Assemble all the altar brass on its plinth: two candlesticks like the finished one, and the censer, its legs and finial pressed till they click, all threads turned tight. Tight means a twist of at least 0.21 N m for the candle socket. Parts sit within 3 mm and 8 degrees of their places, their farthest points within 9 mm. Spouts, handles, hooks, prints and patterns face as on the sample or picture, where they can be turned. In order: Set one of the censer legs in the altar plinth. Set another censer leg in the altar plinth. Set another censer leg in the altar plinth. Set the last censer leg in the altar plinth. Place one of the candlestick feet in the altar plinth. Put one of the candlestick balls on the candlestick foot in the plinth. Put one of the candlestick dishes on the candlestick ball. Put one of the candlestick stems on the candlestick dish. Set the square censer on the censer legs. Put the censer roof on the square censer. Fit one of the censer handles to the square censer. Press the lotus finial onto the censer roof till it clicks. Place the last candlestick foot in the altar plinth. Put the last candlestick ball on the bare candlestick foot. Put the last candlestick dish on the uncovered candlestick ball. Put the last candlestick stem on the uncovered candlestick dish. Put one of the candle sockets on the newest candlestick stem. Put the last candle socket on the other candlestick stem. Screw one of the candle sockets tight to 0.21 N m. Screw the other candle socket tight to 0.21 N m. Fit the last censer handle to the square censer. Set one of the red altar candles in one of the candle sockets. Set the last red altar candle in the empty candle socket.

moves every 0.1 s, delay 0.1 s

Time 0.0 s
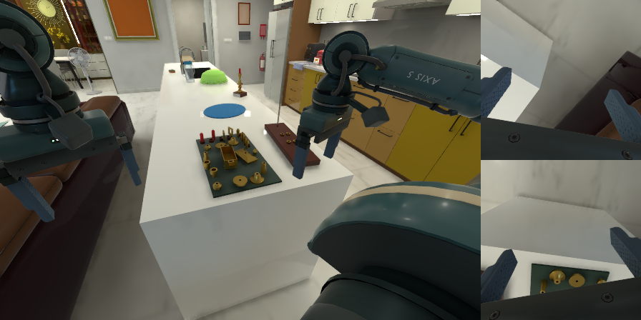C535 R542563334501600500422500437110e607526303 L442556304500600500422500437110e400513243 E460534

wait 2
R498501501499502501500
R494503503497504504500e498508506
R490505506495506506500e497515511
R485506508494508507500e494516515
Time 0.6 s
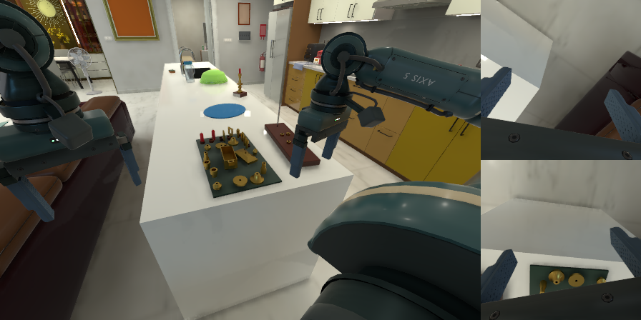C535 R540564335496600496419494441110e606530305 L442556304500600500422500437110e400513243 E460534

R480507510492511508500e492518518
R475508511490513509500e489523522
R470509512488513509500e483523526
R464509513487513507500
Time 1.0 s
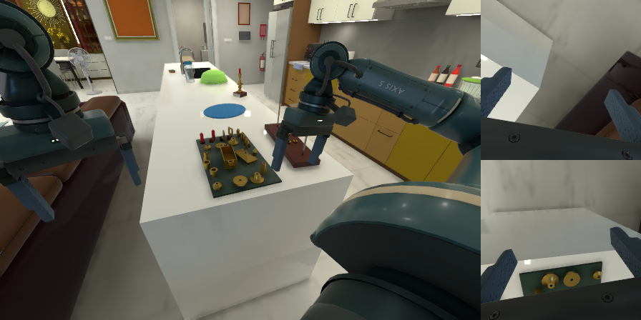C535 R530567340481597484412476458110e601538314 L442556304500600500422500437110e400513243 E460534

R458508512486514505500e471519532 Le500501500
R452506512485514503500e465515534
R449503511486514500500e460507533 Le500500500
R447503508487514496500e456501532
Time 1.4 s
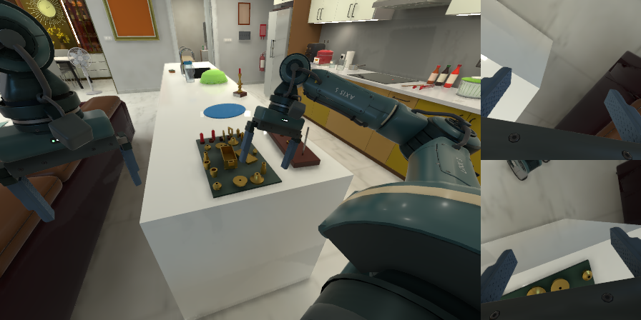C535 R511570345472591468407466484110e587545329 L442556304500600500423500437110e400513243 E460534

R446499507490514492500e451492530 Le501499500
R446496506492515489500e448484526 Le501499500
R449494505496516487500e448476520
R452491506499516486500e449470514
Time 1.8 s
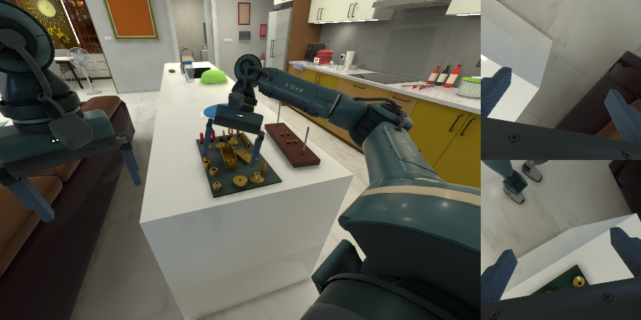C535 R488568348478590462402480508110e565539340 L442556304500600500422500437110e400512242 E460534

R457488507503517486500e451465508
R462485508506518486500e454462502
R468483510509519486500e459461496
R473481512511520488500e462462492
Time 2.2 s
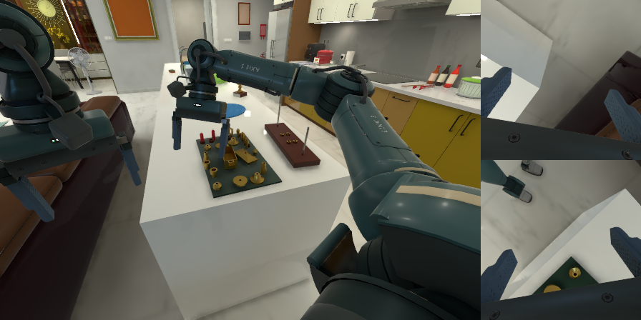C535 R471563352490596472405499533110e545523341 L442556304500600500422500437110e400512242 E460534

R478479513512519490500e469464488
R483478512512517493500e474467486
R487478512512515494500e478472486
R491480510511513496500e484477487
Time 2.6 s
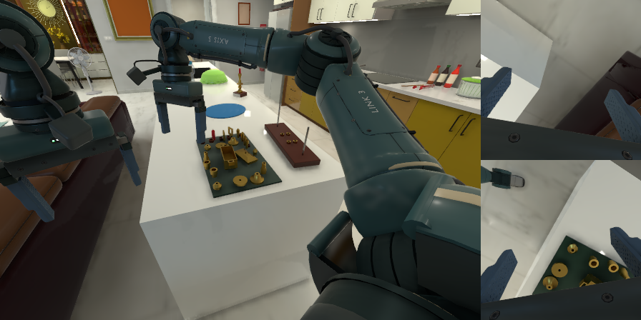C535 R464554357498600491417503556110e534509336 L442556304500600500422500437110e400512242 E460534

R493483508508510497500e489483489
R496488506506507499500e492487492
R498494503503504499500
hold
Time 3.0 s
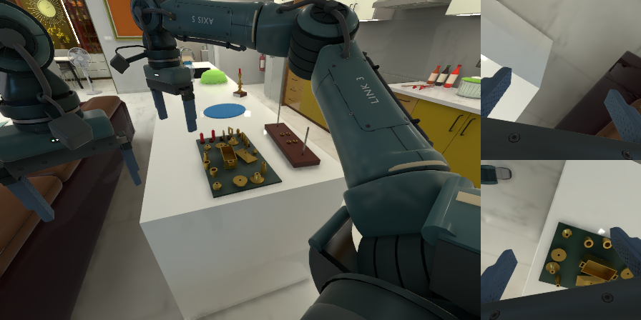C535 R462548360500600500424500565110e530504332 L442556304500600500422500437110e400512242 E460534

R500500500500500500500
hold
hold
L492503494500497500460
L483506488500494500460
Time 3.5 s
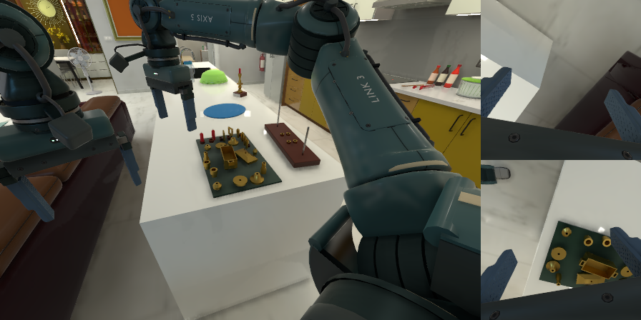C535 R462548360500600500424500565110e530504332 L441556303500600500423500436104e399513241 E460534

L471511479500490500460
L463514473500487500460
L459515470500485500460
L459515470500485500460
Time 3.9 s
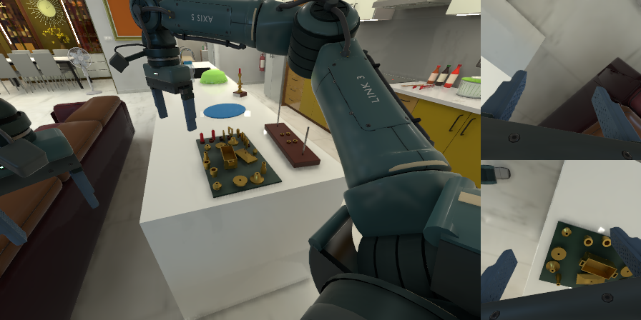C535 R462548360500600500424500565110e530504332 L427562293500600500436500423068e388516229 E460534

R500500500 L459515470500485500461
L459515470499485500500e482509459
L458515470499485500500e485509459
L461514472500485500500e488510461
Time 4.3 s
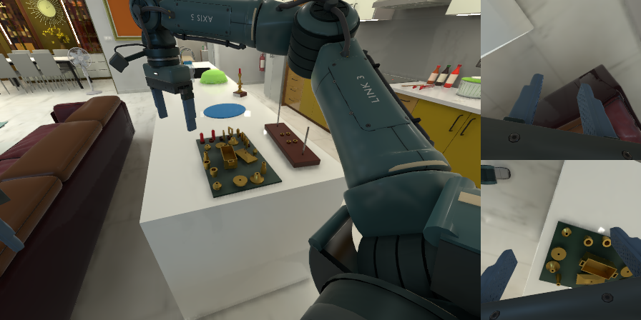C535 R462548360500600500424500565110e530504332 L407569279501600500457500410029e380521211 E460534

L468512477500488500500
L477508484499492501500
L489504492499496501500
L497501497
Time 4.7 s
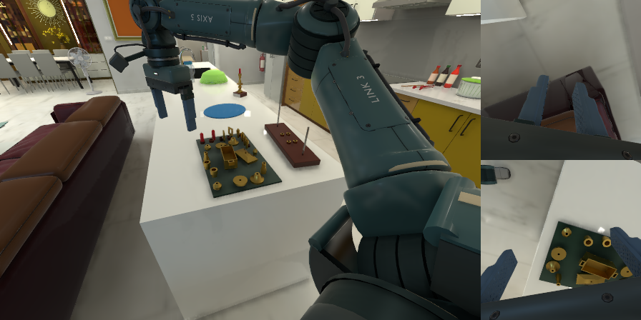C535 R462548360500600500424500565110e530504332 L399572273500600500467500406029e377524201 E460534

L500500500500500500500
hold
hold
B502499496
B505496489
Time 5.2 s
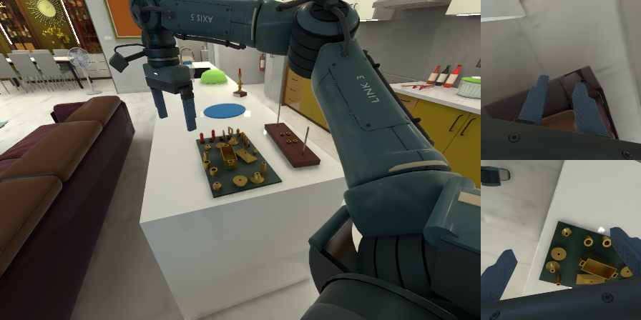C534 R462548360500600500424500565110e530504332 L399572273500600500467500406029e377524202 E460534

B508493480
B511491472
B514488465
B517486457
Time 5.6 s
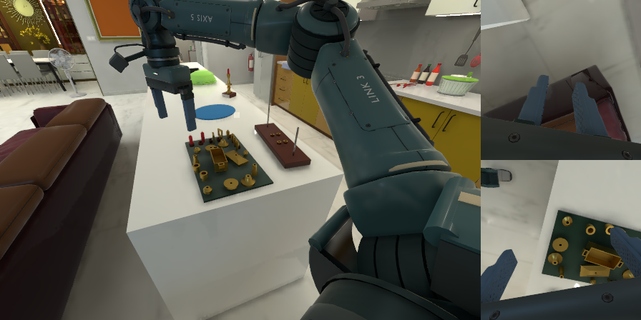C534 R462548360500600500424500565110e528504332 L399572273500600500466500406029e378524199 E460534

B520483450
B523481443
B525478438
B527477433
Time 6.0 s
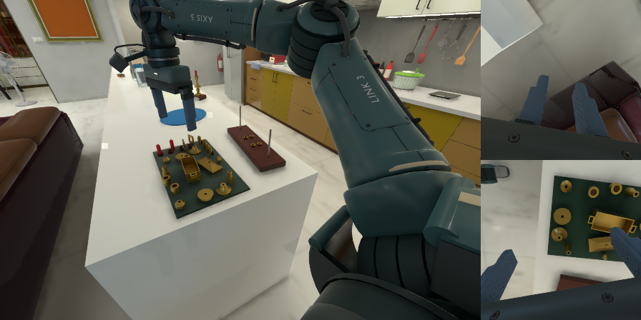C535 R462548360500600500424500565110e530504332 L399572273500600500466500406029e377524201 E460534

B529475427
B530473423
B531472420
B532471418
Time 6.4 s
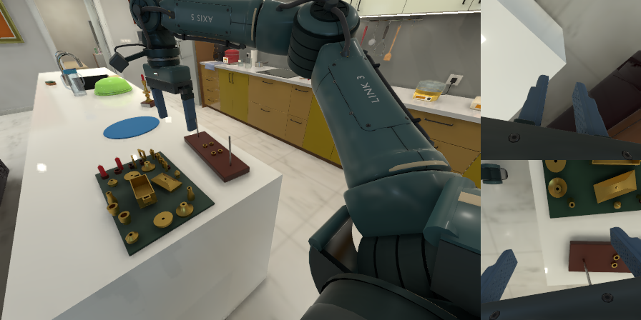C535 R462548360500600500424500565110e527504330 L399572273500600500466500406029e378524195 E460534

B533470416
B533469414
B533470414
B533470415
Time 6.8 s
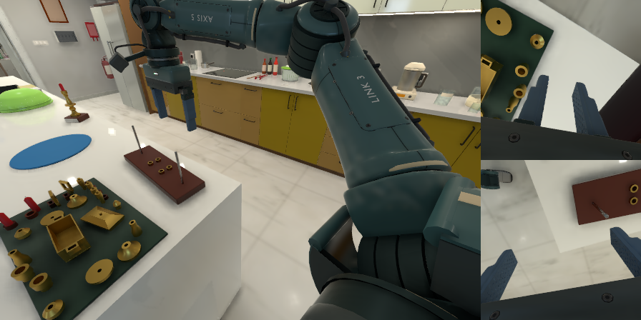C535 R462548360500600500424500565110e530504332 L399572273500600500466500406029e377524201 E460534

B533471417
B532472419
B530473422
B529474426
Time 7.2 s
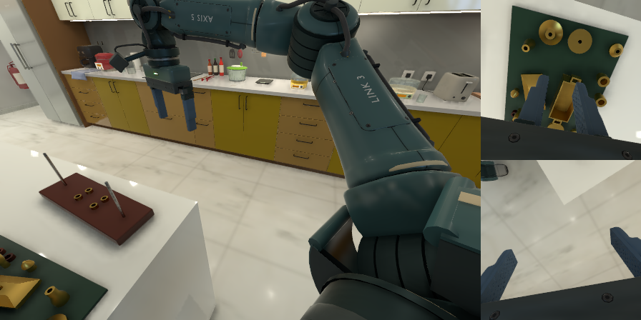C535 R462548360500600500424500565110e530504332 L399572273500600500466500406029e377524201 E460534

B528476430
B526478436
B523480441
B521482447
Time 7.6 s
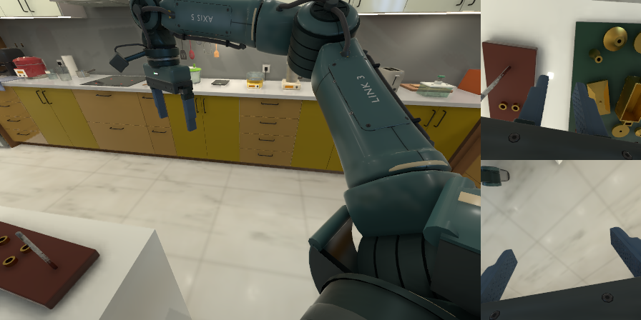C535 R462548360500600500424500565110e528504331 L399572273500600500467500406029e378524197 E460534

B518484453
L500500499 B516487461
B513490469
B509492477
